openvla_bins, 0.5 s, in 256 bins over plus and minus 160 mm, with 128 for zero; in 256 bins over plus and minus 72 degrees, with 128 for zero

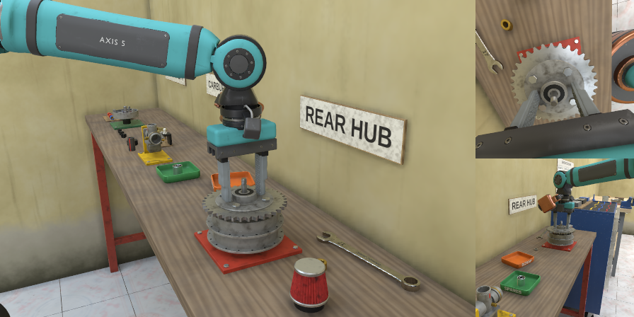R 10 57 751, 3 95 30, -91 15 -38, 56. Camera 385, -3 -95 -30

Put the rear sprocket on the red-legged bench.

128 120 126 128 128 128 78
